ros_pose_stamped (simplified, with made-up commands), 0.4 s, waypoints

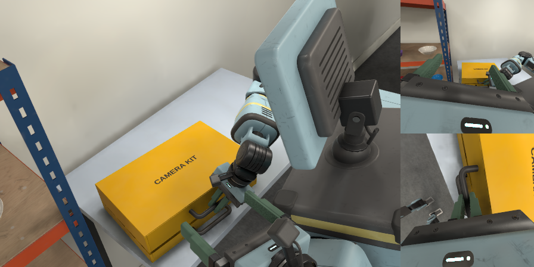R 363 18 98, 44 26 -86, 88 -31 36, 13. L 177 299 488, 91 -40 -9, -41 -90 -17, 110. Base. Camera -10 612 961, 42 -63 -65, -87 -49 -8
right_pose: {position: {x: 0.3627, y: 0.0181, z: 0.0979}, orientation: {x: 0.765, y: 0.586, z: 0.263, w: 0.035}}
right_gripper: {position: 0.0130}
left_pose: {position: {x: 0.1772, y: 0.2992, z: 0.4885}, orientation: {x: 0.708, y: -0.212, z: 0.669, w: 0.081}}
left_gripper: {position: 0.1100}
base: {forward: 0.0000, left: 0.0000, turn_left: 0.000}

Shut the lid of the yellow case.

right_pose: {position: {x: 0.3606, y: 0.0198, z: 0.0802}, orientation: {x: 0.767, y: 0.585, z: 0.261, w: 0.026}}
right_gripper: {position: 0.0000}
left_pose: {position: {x: 0.1775, y: 0.2995, z: 0.4884}, orientation: {x: 0.708, y: -0.212, z: 0.669, w: 0.081}}
base: {forward: 0.0000, left: -0.0001, turn_left: 0.000}
